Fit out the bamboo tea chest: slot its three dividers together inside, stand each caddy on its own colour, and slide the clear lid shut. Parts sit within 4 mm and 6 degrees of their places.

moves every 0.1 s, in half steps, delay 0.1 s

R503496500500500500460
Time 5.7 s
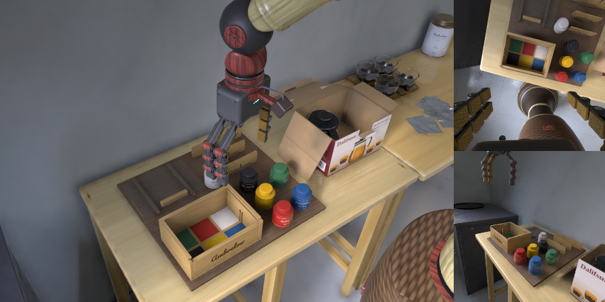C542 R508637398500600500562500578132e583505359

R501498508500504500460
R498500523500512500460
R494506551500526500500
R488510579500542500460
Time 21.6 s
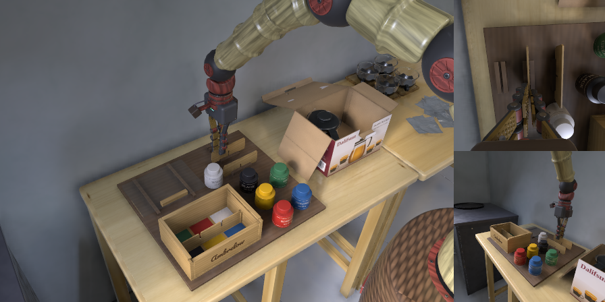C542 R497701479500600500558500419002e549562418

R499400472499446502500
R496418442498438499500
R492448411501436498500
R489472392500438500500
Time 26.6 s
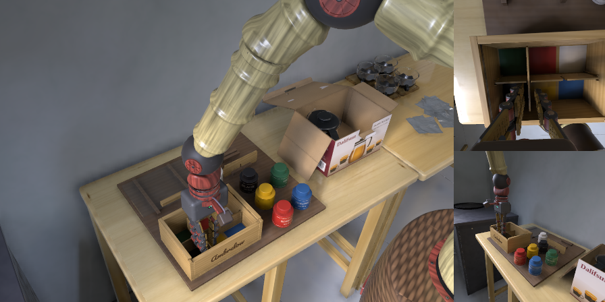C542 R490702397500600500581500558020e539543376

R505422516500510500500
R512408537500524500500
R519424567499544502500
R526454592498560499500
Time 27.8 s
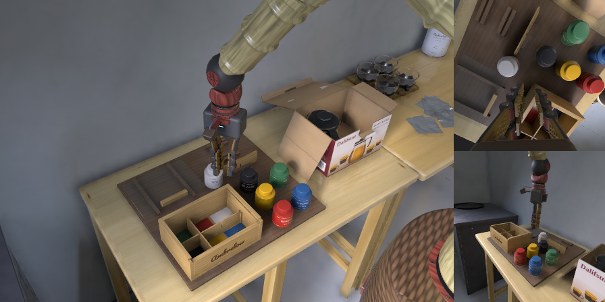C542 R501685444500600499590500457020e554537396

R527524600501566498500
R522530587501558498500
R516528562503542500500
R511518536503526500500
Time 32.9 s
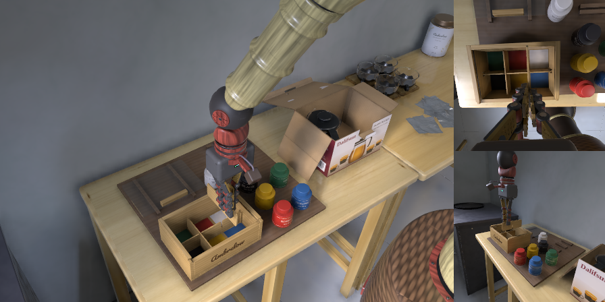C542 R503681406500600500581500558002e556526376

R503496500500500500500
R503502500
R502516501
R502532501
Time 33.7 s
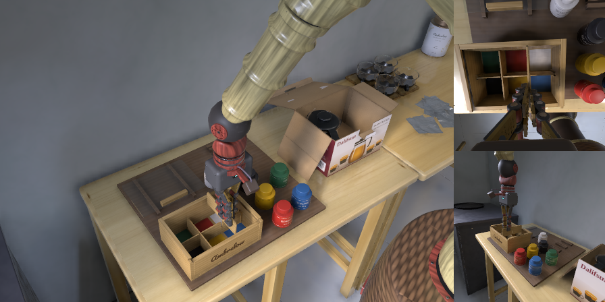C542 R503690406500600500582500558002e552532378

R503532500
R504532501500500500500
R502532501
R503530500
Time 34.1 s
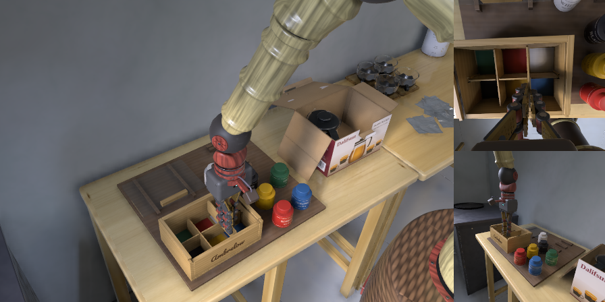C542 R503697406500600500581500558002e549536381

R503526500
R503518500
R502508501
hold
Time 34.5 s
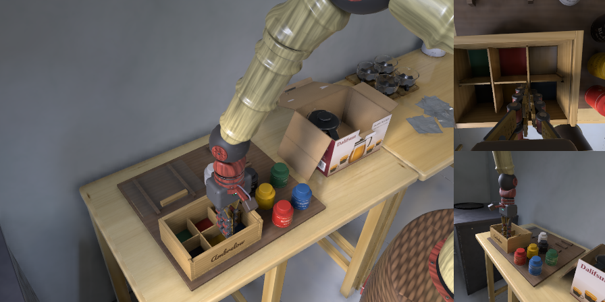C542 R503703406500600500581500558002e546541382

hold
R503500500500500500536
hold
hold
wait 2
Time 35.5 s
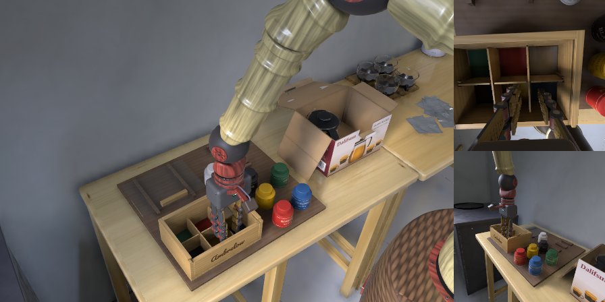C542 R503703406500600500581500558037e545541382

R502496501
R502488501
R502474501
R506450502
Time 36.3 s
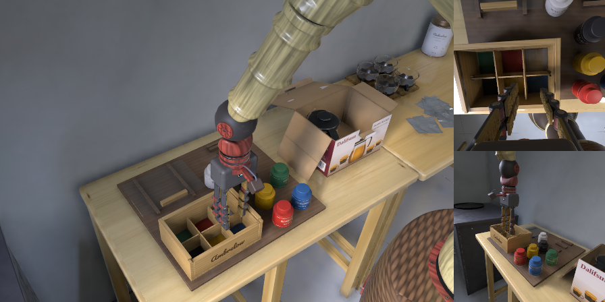C542 R506688408499600500583501556042e553531380

R589478557500522500500
R595496559498522499500
R597502561500522497500
R597502561501522498500
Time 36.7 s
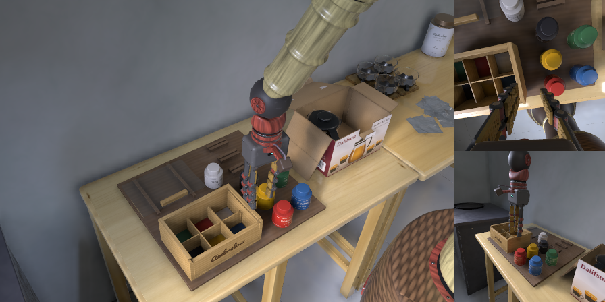C542 R524684420499600499590501544042e565526384

R595506559501522498500
R595510557501522498500
R591514556501520498500
R577514548501516498500
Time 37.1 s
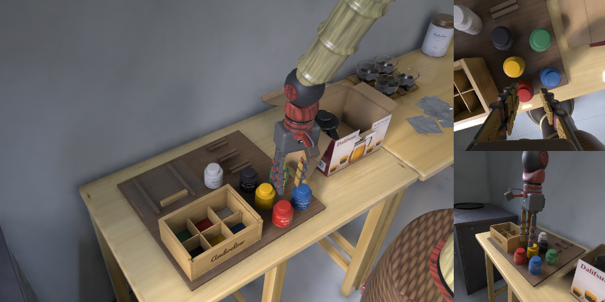C542 R542686432499600499595501530042e574526391

R555512534501512498500
R531508518
R514502505501504498500
R503498500
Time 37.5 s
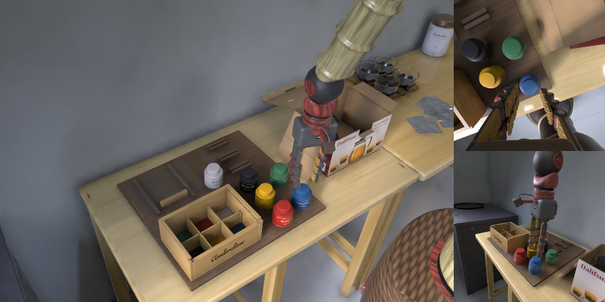C542 R552689438499600499597501523042e579527396

R500496497501500498500
hold
hold
R502506501500500500504
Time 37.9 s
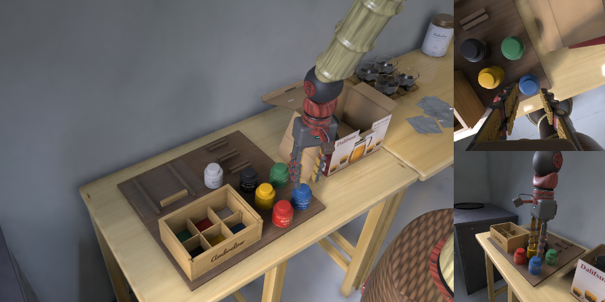C542 R552689438500600500597500522042e579527396

R502518501
R500528500
R500532500
R501528498
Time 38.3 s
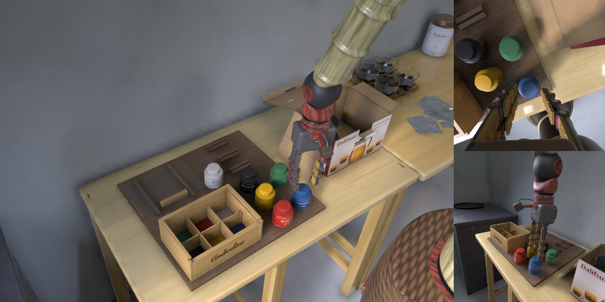C542 R552693438500600499597500522046e578530399

R501522498
R501510498
hold
hold
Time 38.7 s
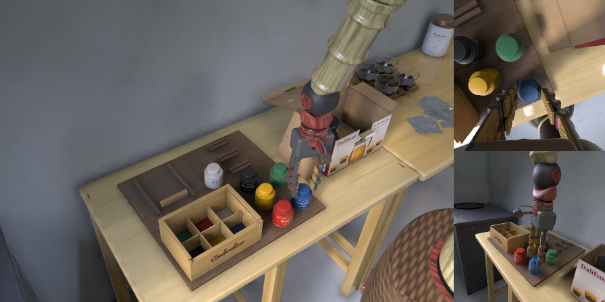C542 R552697438500600499597500522046e576533402

hold
hold
R501498498500500500485
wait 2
R501496498
hold
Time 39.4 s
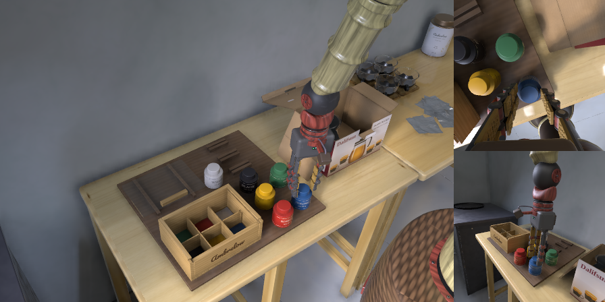C542 R552697438500600499597500522041e576533402

hold
R501496498502500501495
hold
R501488498
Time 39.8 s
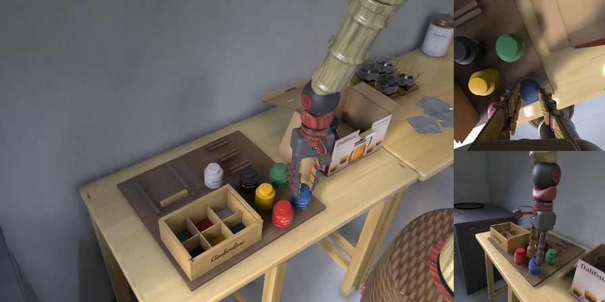C542 R552697438500600500597500522034e576533401

R501472498500502500500
R497444498500508500500
R489414492500512500500
R473400480500516500500
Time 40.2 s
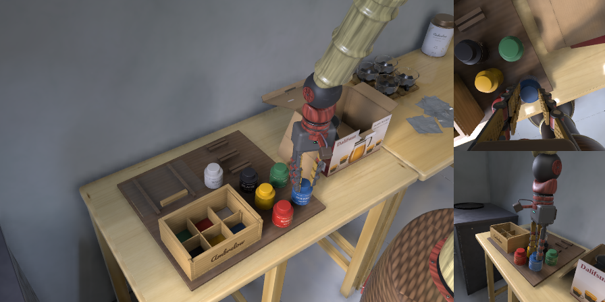C542 R552690438499600500598501519034e578530398

R449408464498520499500
R426432449498524499500
R407462440498524499500
R401484433499522502500
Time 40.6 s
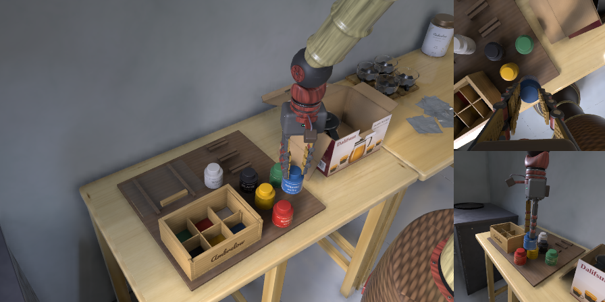C542 R541674431500600501600500505034e579519386

R399496431499520502500
R402498434499520502500
R404500435499520502500
R418500443499516502500
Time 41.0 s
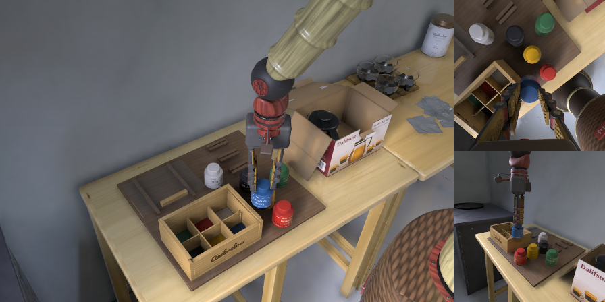C542 R520673418501600501600499491034e570520379

R441500458499512502500
R468498476498508503500
R487498490
hold
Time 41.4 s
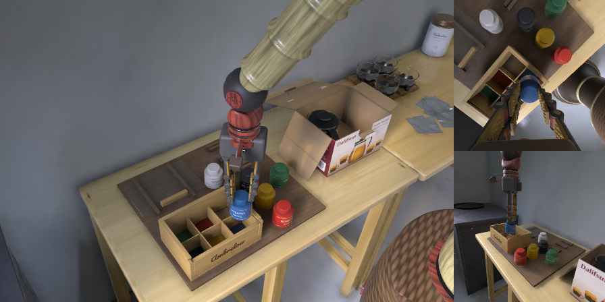C542 R510674410500600500599500483034e564522376

hold
hold
hold
hold
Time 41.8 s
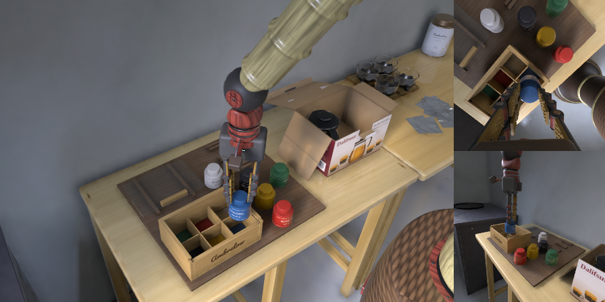C542 R509674410500600500599500483034e564522376

R503496502
hold
hold
hold
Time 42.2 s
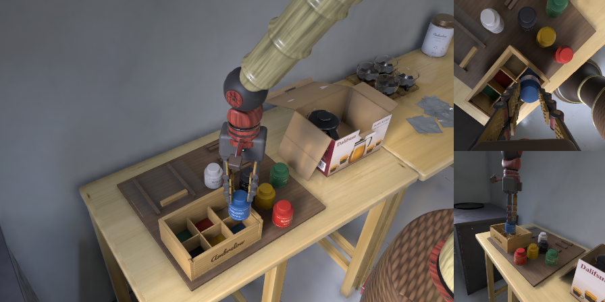C542 R509674410500600500599500483034e564522376

R503510500
R506526499
R506548499
R504560501
R503564500
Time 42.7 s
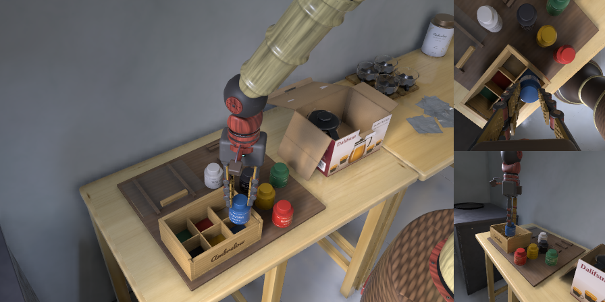C542 R510679410500600500599500483034e561524378

R503558500
R504544498
R504532498
R503522500
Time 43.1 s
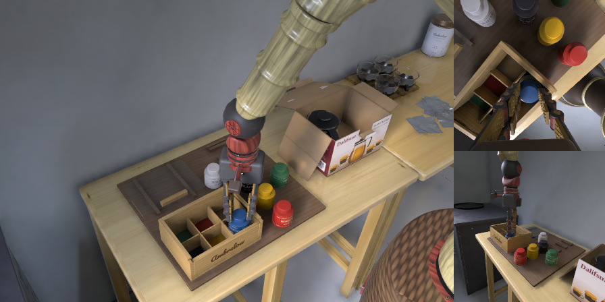C542 R510692410500600500599500483034e555532382

R503520500
R502510501
hold
hold
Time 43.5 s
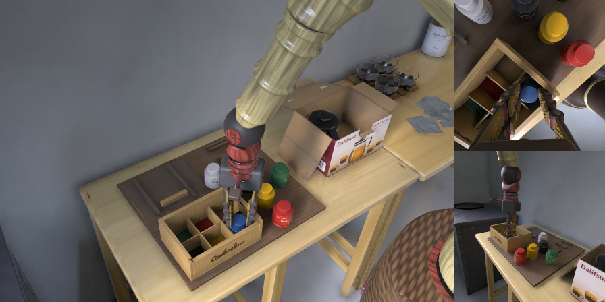C542 R510696410500600500599500483034e553535383

hold
R503498500500500500510
R503498500500500500504
hold
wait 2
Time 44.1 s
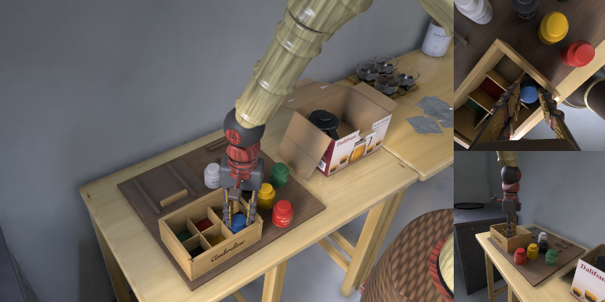C542 R510696410500600500599500483037e552535383

hold
R503490500
R503476500
R502452501
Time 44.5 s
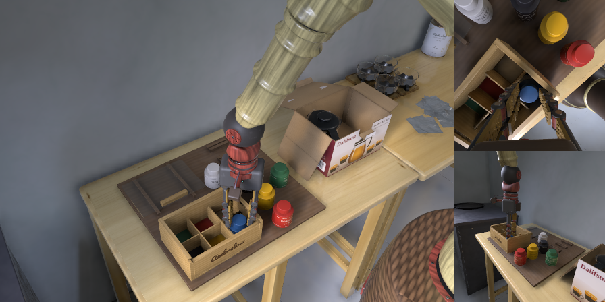C542 R510695410500600500599500483038e553535383

R503424502
R506422525500512500500
R514444558500530500500
R518476589498546499500
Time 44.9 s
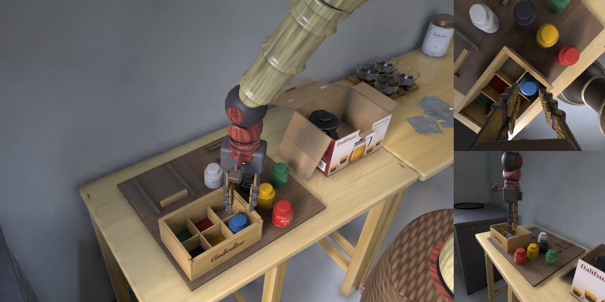C542 R510682413500600500598500478038e559527379

R519496604498554499500
R522506607500556500500
R525512604501556498500
R524516598503554500500
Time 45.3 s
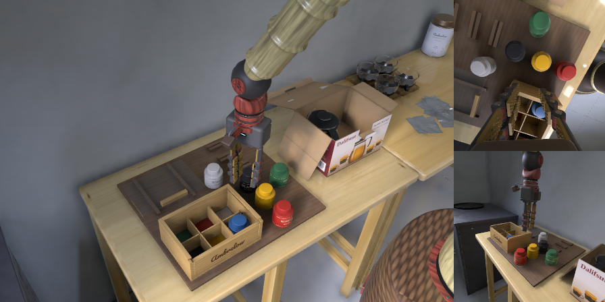C542 R514682433500600499583500444038e562529389

R519524592503550500500
R516526575503540500500
R511522551503528500500
R508512526502516501500
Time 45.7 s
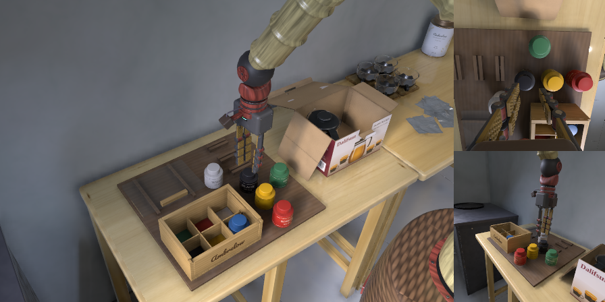C542 R517687450500600499562499421038e562536400

R504504508
hold
hold
hold
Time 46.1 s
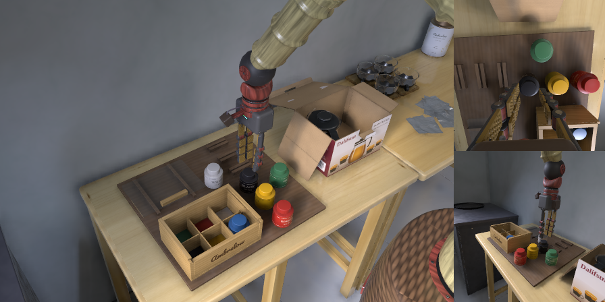C542 R518688453499600500558500418038e562538403

hold
hold
R500506500500500500508
R500516500
R500528500
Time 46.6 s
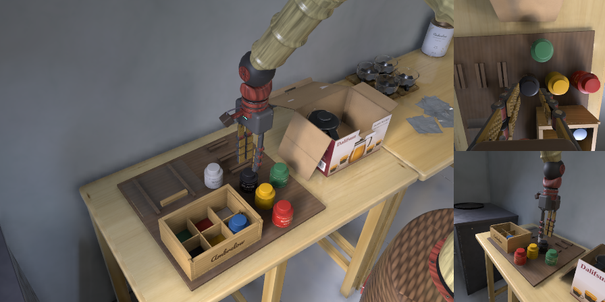C542 R517689453499600500558500418038e562538403

R500532500
R500530500
R500522500
R501510498
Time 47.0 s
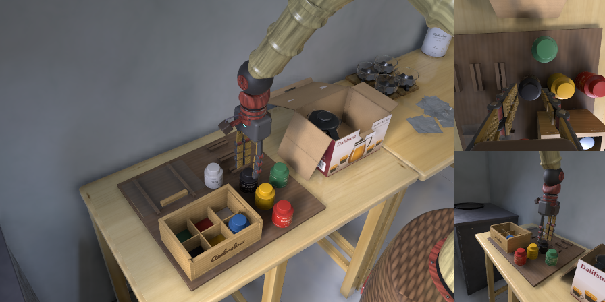C542 R517695453500600499558500418046e559542405

hold
hold
hold
hold
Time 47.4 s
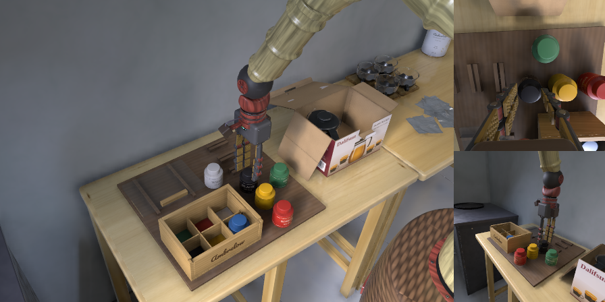C542 R517697453500600500558500418046e559544406

R501496498500500500485
hold
hold
hold
hold
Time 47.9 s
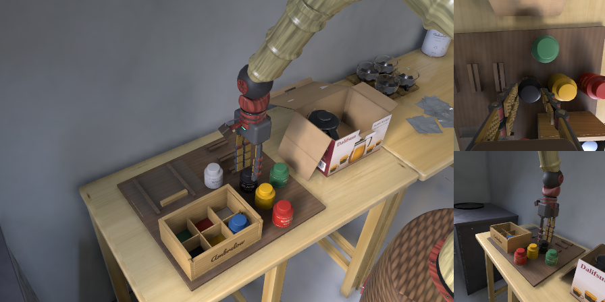C542 R517697453500600500558500418042e559543406

hold
hold
hold
R501490498500502500495
R500476500500504500500
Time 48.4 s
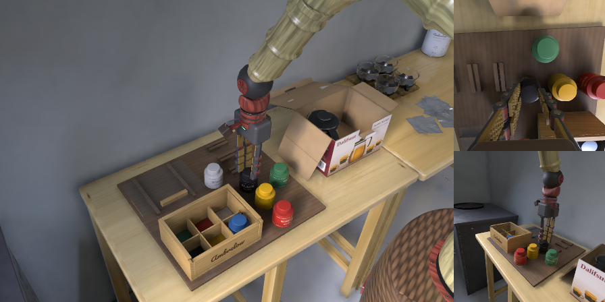C542 R517697453500600500558500418034e559543406

R500448497500512500500
R496420492500520500500
R489404474501528498500
R478406453500532497500
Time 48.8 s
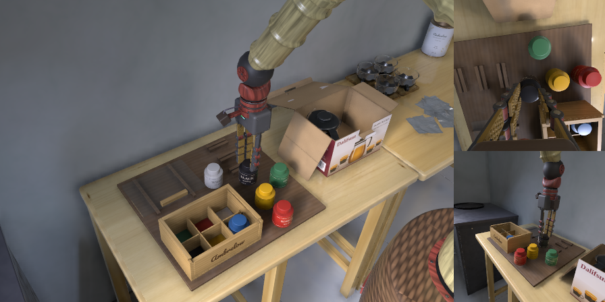C542 R516686452499600500549500413034e561538402

R463426432498534499500
R452454414498534499500
R448478403500532500500
R446492399500530500500
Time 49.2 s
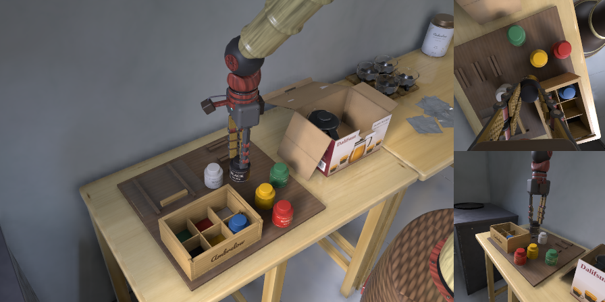C542 R509673438501600500528500404034e563528391

R447496397499528502500
R449498399497528500500
R447498400499528502500
R447500400499528502500
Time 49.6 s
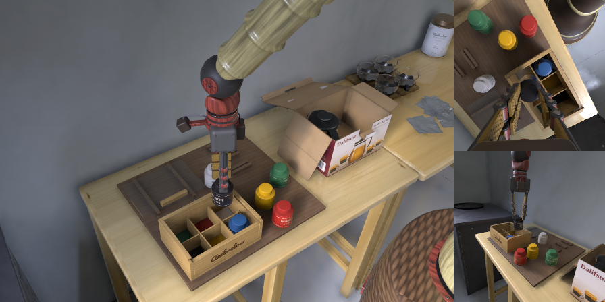C542 R498673417501600500508500400034e558526380

R448500403499528502500
R451498405497526500500
R459498421499522502500
R472498444499516502500
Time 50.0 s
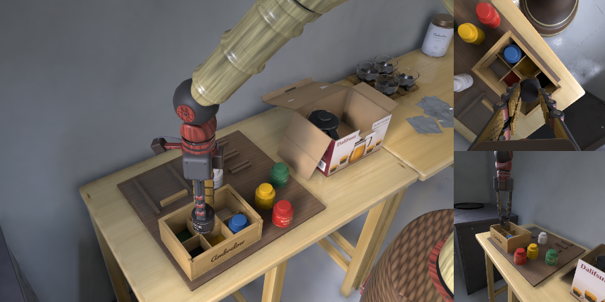C542 R487673398501600500489500401034e552526371

R486498469499510502500
R496496489
hold
hold
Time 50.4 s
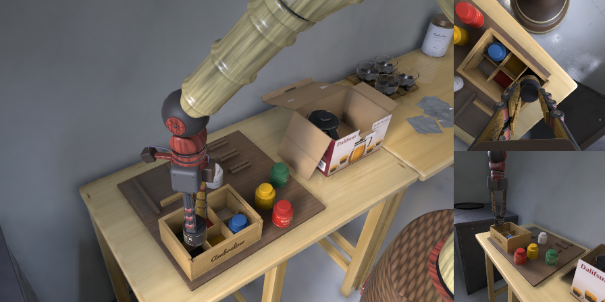C542 R484674392500600500483500401034e550527367

hold
R501508498
R501524498500500503500
R504548498
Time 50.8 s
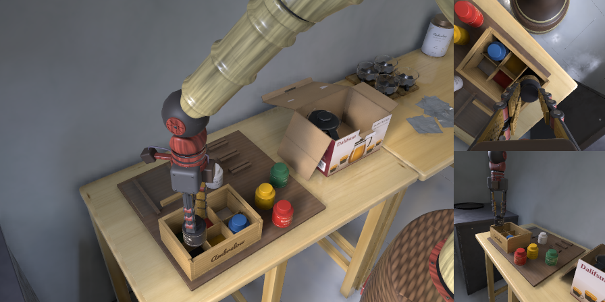C542 R484675392500600500483500401034e550527367

R504560501
R504564501
R503556500
R503542500
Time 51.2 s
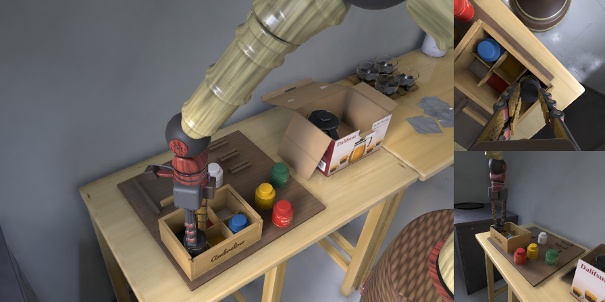C542 R484687392500600500483500401034e544533370

R503530500
R504524501
R504518501
R503510500
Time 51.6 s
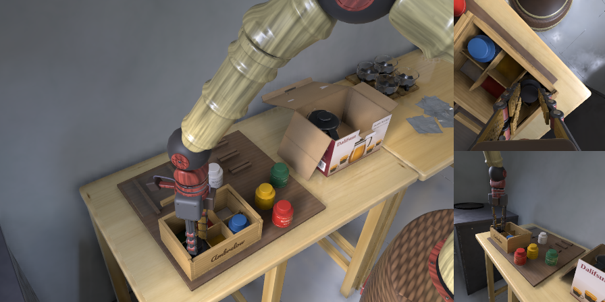C542 R484694392499600500483500401034e541538371

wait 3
R503498500500500500510
R503498500500500500504
hold
hold
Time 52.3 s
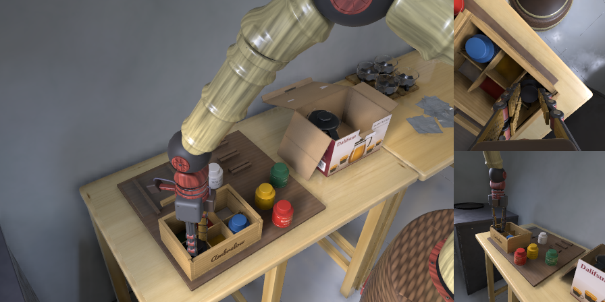C542 R484695392499600500483500401034e540539371

hold
hold
R502488501
R502472501
